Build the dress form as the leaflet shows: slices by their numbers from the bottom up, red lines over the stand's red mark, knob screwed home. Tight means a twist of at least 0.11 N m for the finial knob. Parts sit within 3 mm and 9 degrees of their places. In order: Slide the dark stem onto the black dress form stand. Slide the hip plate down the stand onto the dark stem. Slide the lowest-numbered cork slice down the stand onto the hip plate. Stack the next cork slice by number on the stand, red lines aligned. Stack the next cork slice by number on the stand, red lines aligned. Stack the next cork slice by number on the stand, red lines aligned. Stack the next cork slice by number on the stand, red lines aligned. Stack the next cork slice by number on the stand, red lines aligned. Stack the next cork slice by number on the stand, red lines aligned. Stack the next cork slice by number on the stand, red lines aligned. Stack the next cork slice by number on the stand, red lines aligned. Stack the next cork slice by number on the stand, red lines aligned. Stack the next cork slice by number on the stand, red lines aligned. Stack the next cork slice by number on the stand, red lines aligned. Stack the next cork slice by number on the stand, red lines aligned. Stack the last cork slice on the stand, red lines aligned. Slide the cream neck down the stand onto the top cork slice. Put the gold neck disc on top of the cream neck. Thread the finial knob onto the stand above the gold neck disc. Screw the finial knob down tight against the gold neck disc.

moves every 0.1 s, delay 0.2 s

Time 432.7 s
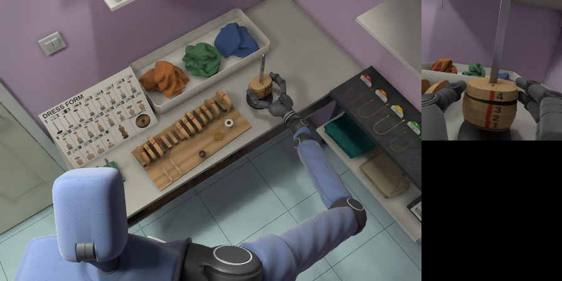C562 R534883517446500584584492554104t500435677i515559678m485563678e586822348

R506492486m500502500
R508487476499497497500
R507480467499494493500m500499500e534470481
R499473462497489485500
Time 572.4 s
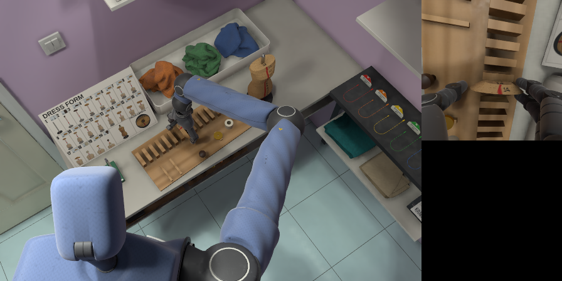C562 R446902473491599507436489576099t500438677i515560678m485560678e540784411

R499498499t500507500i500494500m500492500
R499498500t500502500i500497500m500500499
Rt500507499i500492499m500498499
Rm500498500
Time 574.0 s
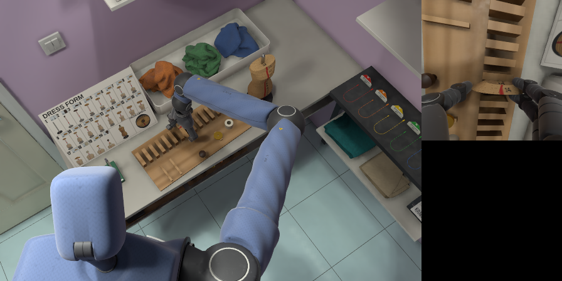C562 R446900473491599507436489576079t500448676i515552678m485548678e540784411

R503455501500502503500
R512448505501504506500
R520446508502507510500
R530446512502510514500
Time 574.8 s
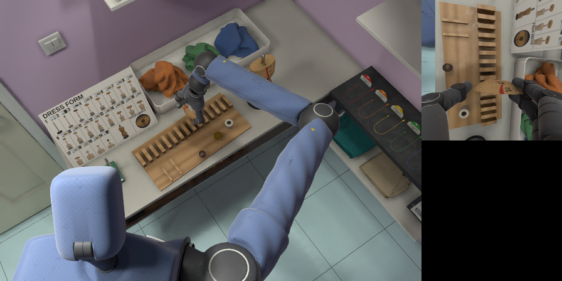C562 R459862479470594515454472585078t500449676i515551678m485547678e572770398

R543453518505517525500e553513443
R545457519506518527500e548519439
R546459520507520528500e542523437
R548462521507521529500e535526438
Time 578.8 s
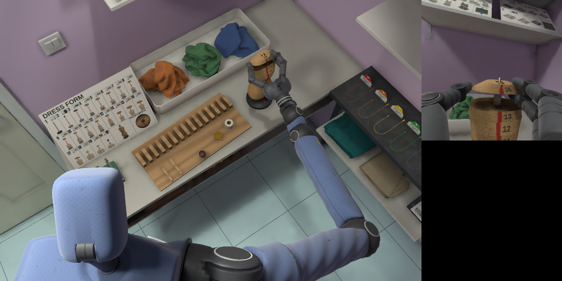C562 R531837515459487590591494540078t500449676i515551678m485547678e593824332

hold
R499501499
R499503499
R498506499
R498507499
R499506499
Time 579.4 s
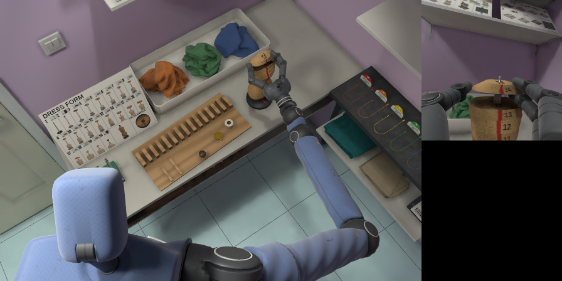C562 R531838515459487590591494540078t500449676i515551678m485547678e593824332

R499503499
hold
hold
R499500499
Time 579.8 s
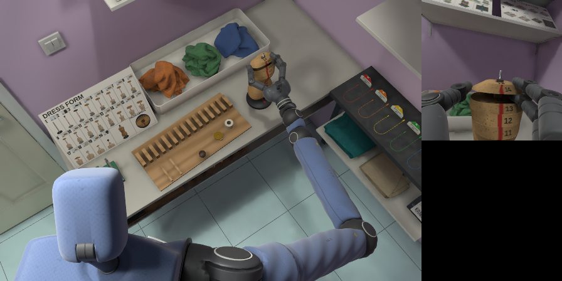C562 R531841515459487590591494540078t500449676i515551678m485547678e592825332

hold
Rt500504500i500494499
R499500498t500501500i500498500m500499500
R500500497t500499500i500501500m500501500
R500500496t500498500i500502500m500502500
R501500495t500496500i500504500m500504500
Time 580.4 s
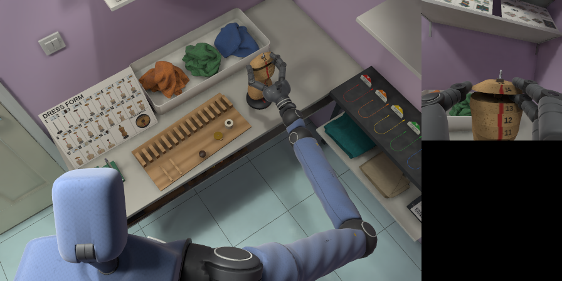C562 R531841515459487590591494540079t500448676i515552678m485547678e591825332

R501500495t500495500i500505500m500505500
R501500495t500491500i500510500m500514500
R502499494t500493500i500506500m500516500
R505496490i500503500m500515499
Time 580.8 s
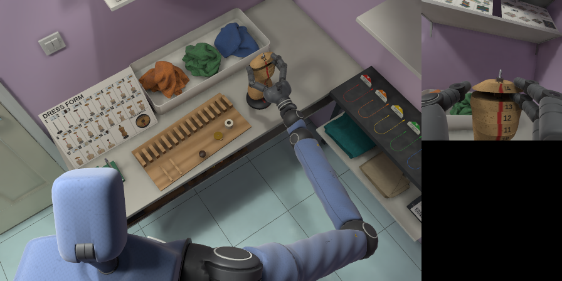C562 R531841513459487590591494541087t500444677i515556678m485550678e592825330

R510492483
R513489477i500499500m500501500
R512489478m500496500e515489482
R508491484m500495501
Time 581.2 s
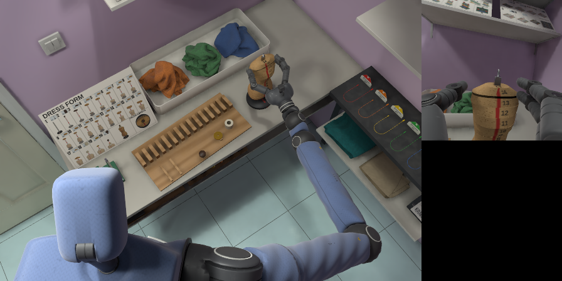C562 R534841510459488590591494540103t500438677i515561678m485566678e595824327

R503495492m500496500
hold
hold
hold
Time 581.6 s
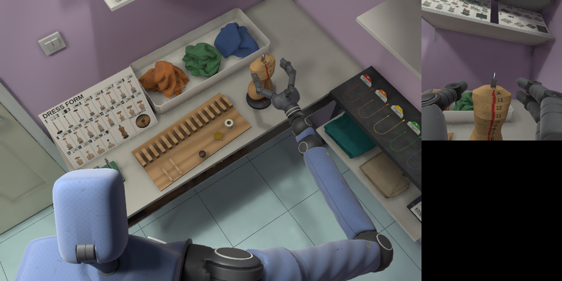C562 R538838503459488590591494540101t500438677i515561678m485562678e600820321

R496500495500497497500t500503500i500497500m500495500
R491503490501493492500t500511500i500489500m500488500
R484507483501487484500i500489500m500487500
R477511476502481478500t500508500i500489500m500488500
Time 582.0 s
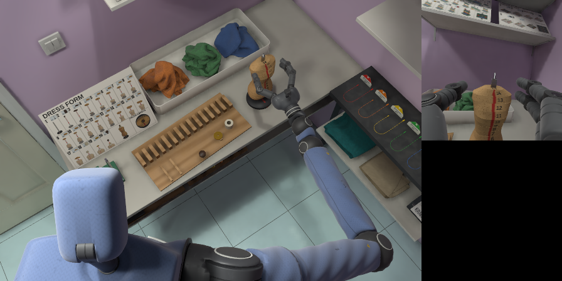C562 R538838502456489589590492543096t500440677i515559678m485558678e601818321

R475512473502477474500t500505500i500489500m500495500
R474515472502475472500t500509500i500495500m500495500
R477512477501476472500t500504500i500495500m500496500e515464520
R482509483501478474500t500505500m500496500e507475522
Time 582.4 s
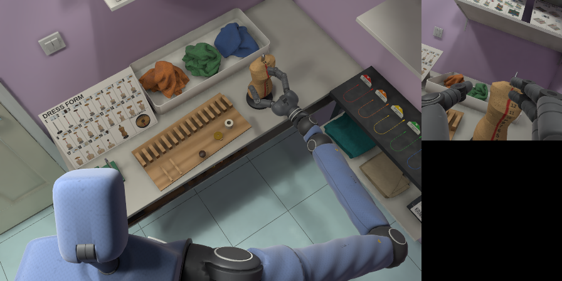C562 R528844492434502575569464563073t500450677i515545678m485546678e610804324

R485506488501479475500i500496500e502479528
R487505492501479476500t500508499i500493499m500494500e501474535
R489504495500480477500t500503500i500498500m500498500
R491504498500481478500t500499500i500502500m500501500
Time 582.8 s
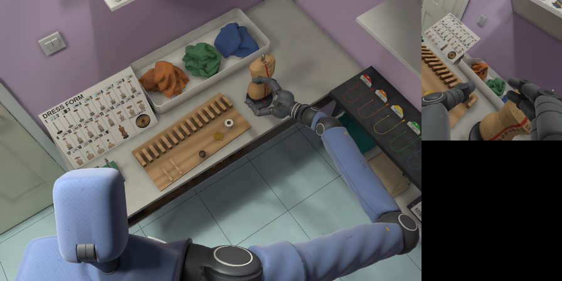C562 R522849485421523556537444575064t500456677i515542678m485542678e612797330

R489505499501481477500m500502500
R486509499501479476500
R484512499501479474500i500501500
R479516501501477472500
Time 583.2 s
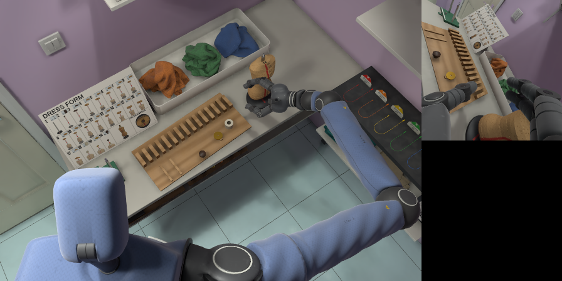C562 R517853484419547536498437577061t500458676i515541678m485541678e611785346

R475522501501475469500
R471527502501472466500e456463575
R471531501502471464500
R473532502502471463500
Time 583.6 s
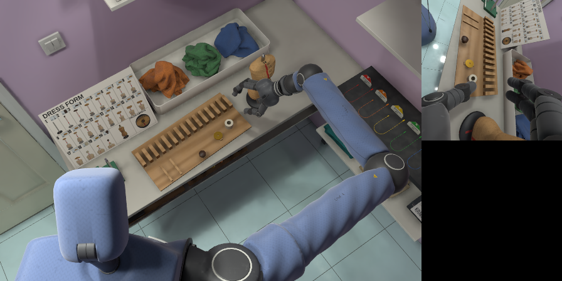C562 R510861483434573515452443567062t500457676i515542678m485541678e602773368

R476535501502472464500
R479533502503475468500
R484530501502480474500
R490523500502486481500
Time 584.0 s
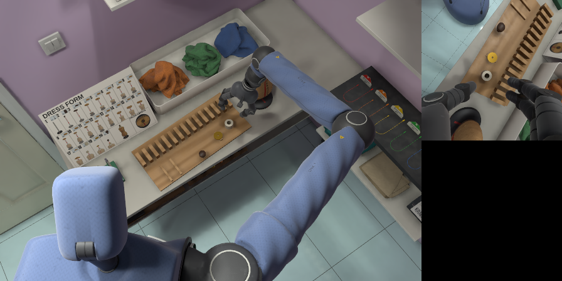C562 R501877483472596500410474536062t500457676i515542678m485541678e579762395

R494516500501493489500e472500518
R497508499501497495500
hold
R499499499
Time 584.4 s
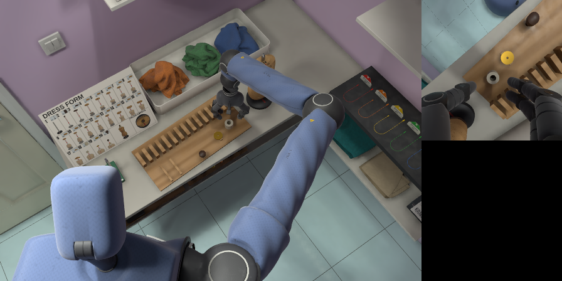C562 R497888483498600500401498515062t500457676i515542678m485541678e563761407

hold
hold
hold
R499502500t500505500i500495500m500495500
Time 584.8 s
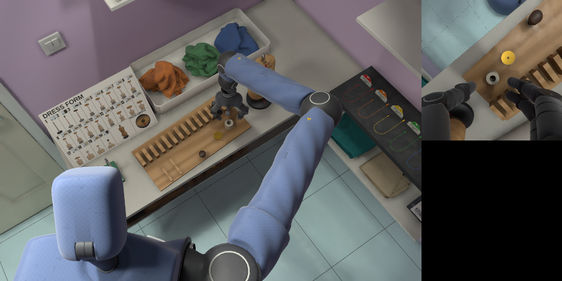C562 R496889483500600500401500514062t500457676i515542678m485541678e562760408

R499507500
R499515499t500505500i500495500m500495500
R498521499t500502500i500498500m500499500
R498524499t500509499i500493499m500494499
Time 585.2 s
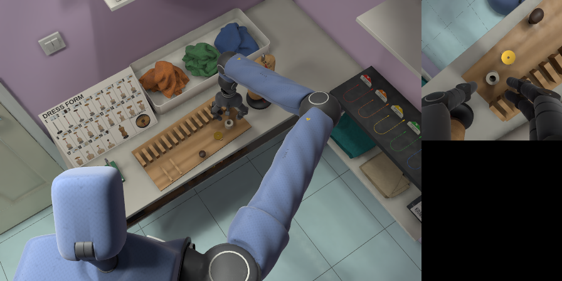C562 R496890484500600500401500514056t500460676i515539678m485538678e561761408

R499522500t500503500i500497500m500497500
R499518499t500509498i500493499m500493499
R499514498t500497500i500501500m500501500
R499508499
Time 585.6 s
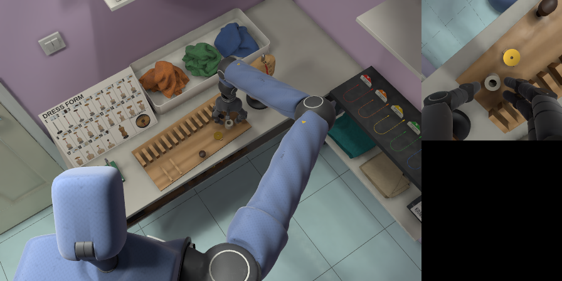C562 R496900484500600500401500514044t500467676i515533678m485533678e558767408

R499504499t500495501
Rm500502501
hold
hold
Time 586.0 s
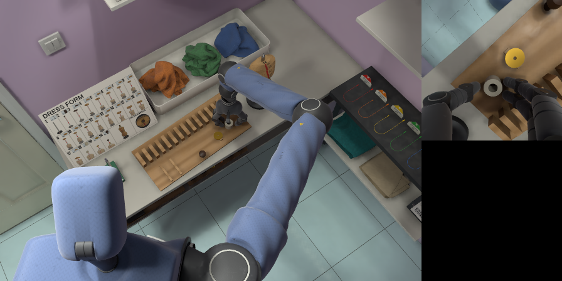C562 R496905484500600500401500514046t500465676i515533678m485534677e557770408

Rt500508500i500492500m500492500
Rt500511500i500489500m500487499
Rt500511500i500489500m500487500
Rt500501500i500499500m500499500
Rt500503499i500498499m500499499
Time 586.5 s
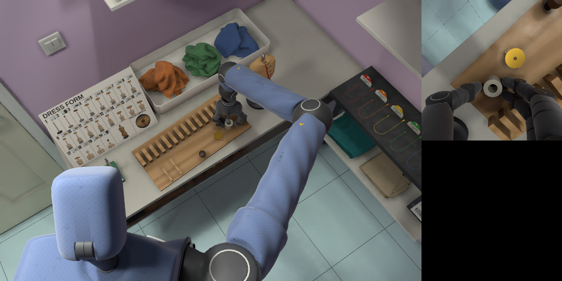C562 R496905484500600500401500514035t500470676i515528678m485529678e557770407

Rt500507497i500496498m500496498
Rt500509497i500494498m500494498
Rt500507498
Rt500507498i500493498m500493498
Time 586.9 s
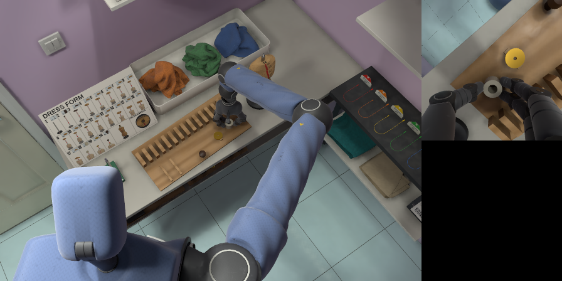C562 R496905484500600500401500514028t500474676i515525677m485525678e557770407

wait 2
R499496499
R499491499
R499481500
R499470501500498500500e502483504
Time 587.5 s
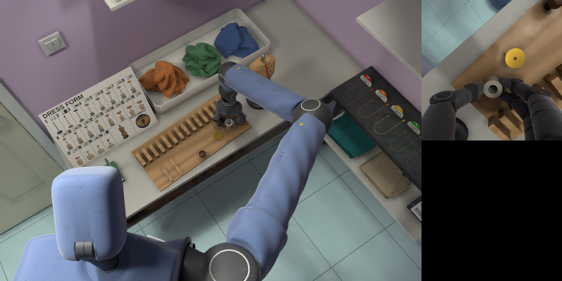C562 R496904483500600500401500514026t500475676i515524677m485524677e557770407

R499457506500494500500e501472507
R498446509499489500500
R498439514499483500500
R497435518499478500500
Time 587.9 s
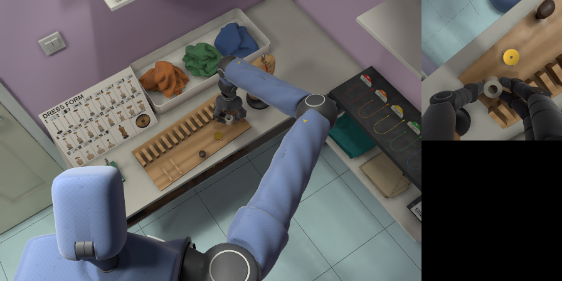C562 R496891485500600501400500509026t500475676i515524677m485524677e560759409

R497434521500477499500
R499434522499477499500
R503435523499480500500e487458509
R508437525499484500500e487460508
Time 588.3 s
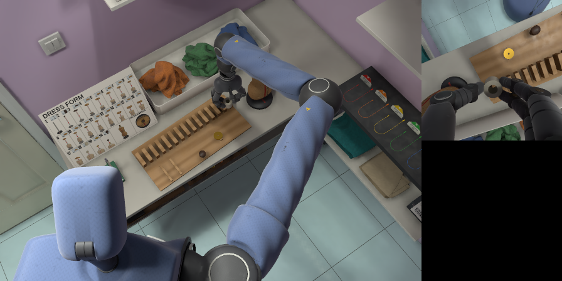C562 R496865493500600501402500479026t500475676i515524677m485524677e558742412

R515441527500487500500e485461507
R520446528500489500500e480451507
R527449531500488499500e475449507
R533452532500485499500e473461508
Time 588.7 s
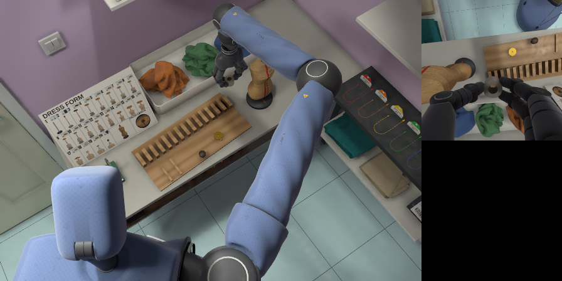C562 R499843502500600500409500459026t500475676i515524677m485524677e555728413

R538461532500482499500e475480508
R542470532500481499500e472490510
R538483526500483499500
R529492519501487499500
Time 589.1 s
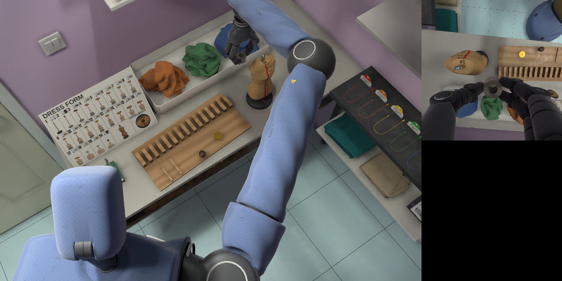C562 R512824516500600500420499440026t500475676i515524677m485524677e547711415

R517501510501493499500
R508503504
R503502499
R500500498
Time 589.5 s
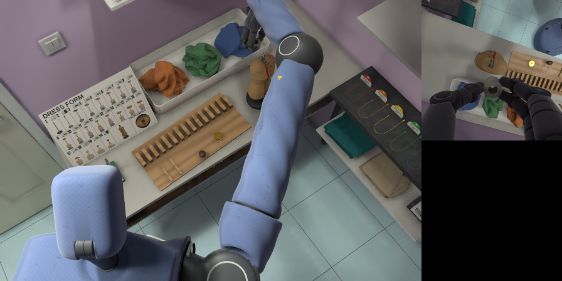C562 R525820526499600500433499426026t500475676i515524677m485524677e540710418

hold
hold
hold
hold
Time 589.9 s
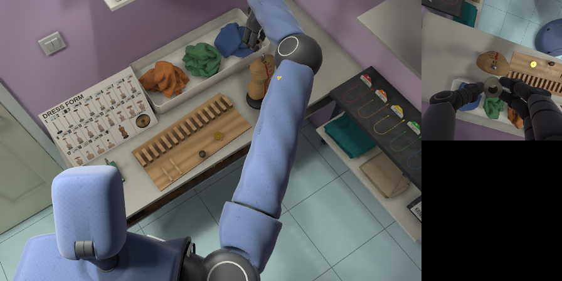C562 R526821526500600500433500426026t500475676i515524677m485524677e540711418

hold
R499499497
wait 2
R498498498
hold
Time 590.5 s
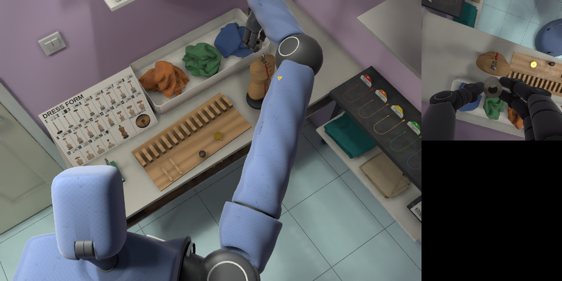C562 R526821526500600500433500426026t500475676i515524677m485524677e540711418

hold
R502499495
R505500491
R510500487500499501500
R512501485499499501500
R512506487499500501500
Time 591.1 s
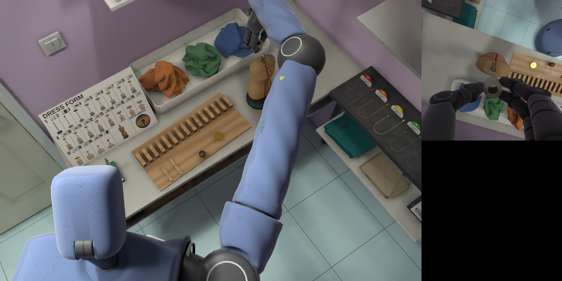C562 R527822525500600500432500426026t500475676i515524677m485524677e543710417

R506512491
R502514495
R498511498
R497505499
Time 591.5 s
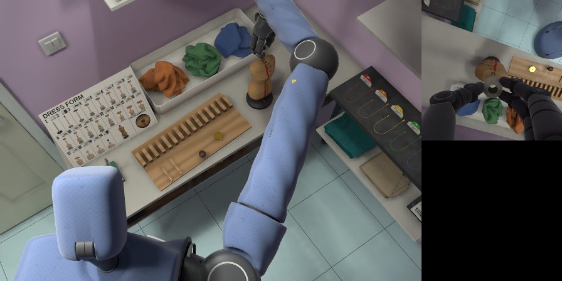C562 R532825520499600499433499426026t500475676i515524677m485524677e549711414

hold
R499498498
hold
hold
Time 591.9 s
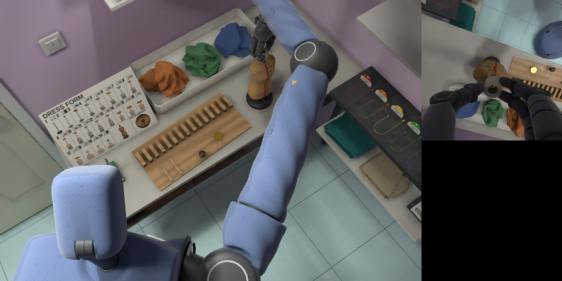C562 R532828520499600499433499426026t500475676i515524677m485524677e550713414

hold
hold
hold
R498499498
R499500498
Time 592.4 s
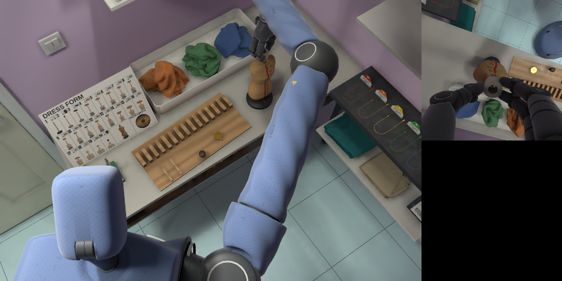C562 R532828520499600499433499426026t500475676i515524677m485524677e550713414

R499502499
R499503499
R498504499
R498504498
